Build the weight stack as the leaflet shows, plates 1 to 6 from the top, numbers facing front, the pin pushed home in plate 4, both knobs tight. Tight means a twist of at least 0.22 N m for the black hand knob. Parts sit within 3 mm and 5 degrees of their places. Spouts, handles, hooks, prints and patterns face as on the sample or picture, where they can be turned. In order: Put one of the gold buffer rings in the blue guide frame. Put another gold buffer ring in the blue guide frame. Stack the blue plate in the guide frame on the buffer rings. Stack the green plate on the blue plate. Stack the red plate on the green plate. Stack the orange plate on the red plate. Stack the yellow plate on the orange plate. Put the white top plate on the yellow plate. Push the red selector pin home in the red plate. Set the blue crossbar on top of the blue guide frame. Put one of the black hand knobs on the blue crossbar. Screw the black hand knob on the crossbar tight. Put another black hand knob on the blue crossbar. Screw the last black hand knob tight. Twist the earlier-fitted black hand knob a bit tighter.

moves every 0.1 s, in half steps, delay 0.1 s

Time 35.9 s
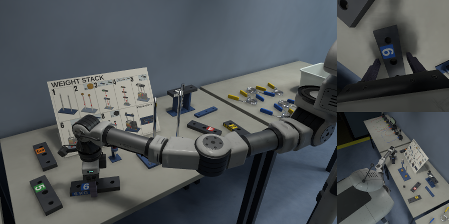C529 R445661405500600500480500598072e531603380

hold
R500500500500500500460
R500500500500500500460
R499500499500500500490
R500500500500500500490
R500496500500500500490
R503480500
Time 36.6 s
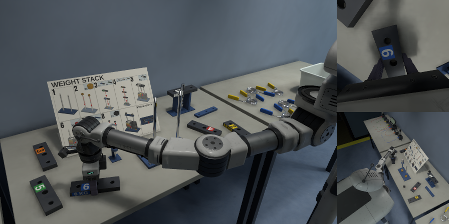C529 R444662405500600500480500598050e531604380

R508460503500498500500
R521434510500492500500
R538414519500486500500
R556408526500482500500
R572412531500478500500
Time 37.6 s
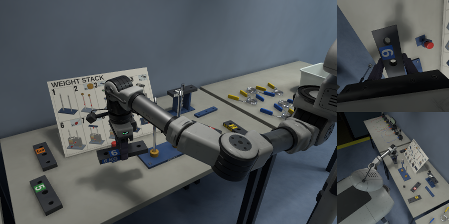C529 R472628416500600500456500590050e543584361

R588414534500490500500e539416482
R586414537500492500500e536422488
R586414540501492499500e528438495
R583416548501494499500e521446505
R577418557500496500500
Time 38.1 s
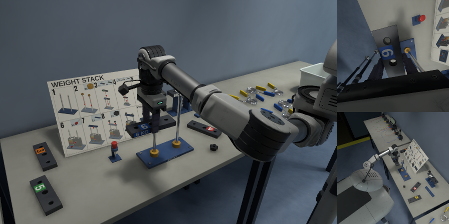C529 R492610424500600500448500586050e551570358

R567422566499496499500e494462531
R552428575497496497500e474480545
R534442573496496496500e468482556
R520456564496496496500e475476555
R511474537e488482534
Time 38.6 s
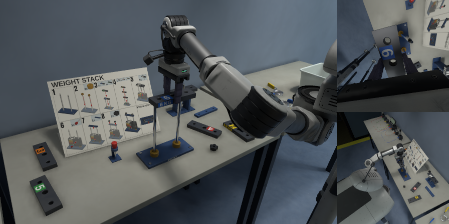C529 R508593441501600497445503583050e548561367

R505486514e497492511
Re501498501
hold
R499494501
R490496513
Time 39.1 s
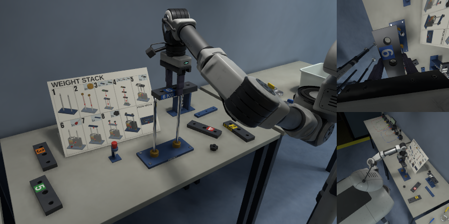C529 R509590445502600496444504583050e546559371

R481500527
R478502532499500499500
R481504532
R487506521
R493508510
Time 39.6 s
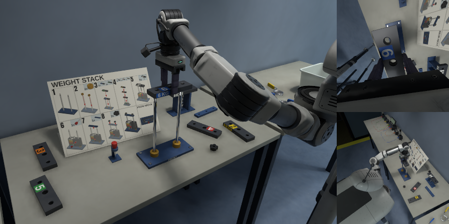C529 R504592452503600495444506583050e543559378

R499514501
R500522500
R501532499
R501542499
R500558500
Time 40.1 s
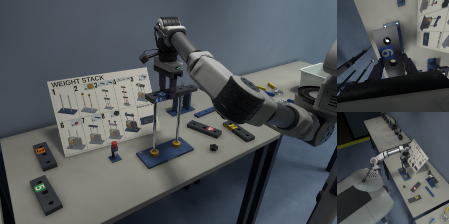C529 R503598453503600496444505583050e541561378

R500574500
R499588499
R500596497
R499600499
R499602499
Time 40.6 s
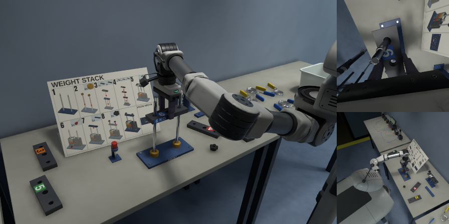C529 R504620453503600496444505583050e539571374

R499598499e489554491
R500594497
R499578499
R500562500
R500538500
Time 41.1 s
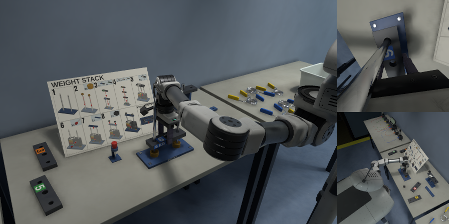C529 R504647453503600496444505583050e536585372

R501520499
R501504499
R501498499
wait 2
R501504499499500499518
hold
